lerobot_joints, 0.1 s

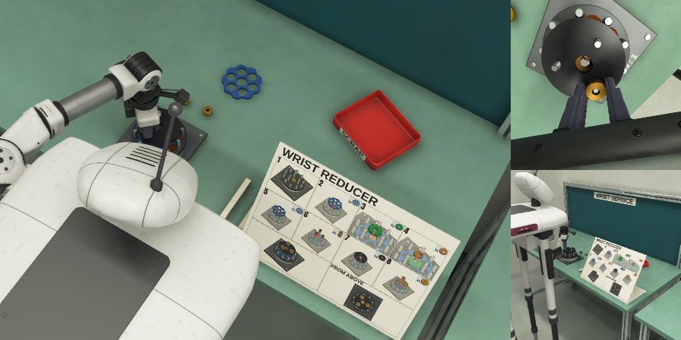R joints -109 111 83 128 69 82 -154, 515 238 101, 0 0 -100, -71 -70 0, 24. Torso joints 596. Base. Camera -302 -385 1791, 44 18 -88, 50 -86 7
{"j1.pos": -108.7, "j2.pos": 111.3, "j3.pos": 83.0, "j4.pos": 128.5, "j5.pos": 68.9, "j6.pos": 82.2, "j7.pos": -154.1, "grip.pos": 22, "t1.pos": 595.7, "forward.pos": 0.0, "left.pos": 0.0, "turn_left.pos": 0.0}

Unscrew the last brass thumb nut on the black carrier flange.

{"j1.pos": -108.7, "j2.pos": 111.3, "j3.pos": 82.9, "j4.pos": 128.5, "j5.pos": 68.9, "j6.pos": 82.2, "j7.pos": -153.9, "grip.pos": 36, "t1.pos": 595.6, "forward.pos": -0.2, "left.pos": 0.1, "turn_left.pos": 0.0}
